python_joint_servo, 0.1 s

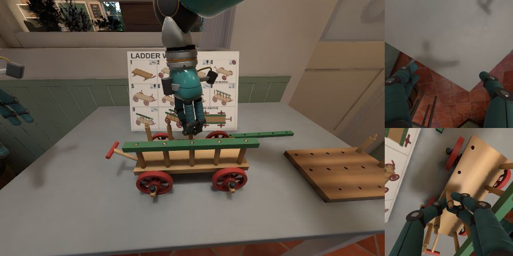R joints 99 27 -97 80 -82 71 40, 466 -8 855, -3 -6 -100, -86 -50 6, 0, tips 0 -9 145, 12 12 148, -12 2 144. L joints 73 83 -77 102 -88 72 -112, 439 379 881, 1 0 -100, -85 -53 0, 118, tips 0 69 145, 12 -67 147, -12 -67 147. Torso joints 480. Base. Head -3 36. Camera 196 -4 1051, 81 -4 -58, -5 -100 0
right.servo_j([1.732, 0.471, -1.686, 1.390, -1.430, 1.246, 0.705])
right.gripper.move(0.000)
right.move_thumb(0.000, -0.009, 0.145)
right.move_index(0.012, 0.012, 0.148)
right.move_middle(-0.012, 0.002, 0.144)
left.servo_j([1.270, 1.445, -1.335, 1.778, -1.544, 1.251, -1.961])
left.gripper.move(0.118)
left.move_thumb(0.000, 0.069, 0.145)
left.move_index(0.012, -0.067, 0.147)
left.move_middle(-0.012, -0.067, 0.147)
torso.move(0.480)
base.move(0.000, 0.000, 0.000)
head.move(-0.051, 0.620)

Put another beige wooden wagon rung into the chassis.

right.move_index(0.012, 0.010, 0.147)
left.move_thumb(0.000, 0.068, 0.145)
head.move(-0.053, 0.619)
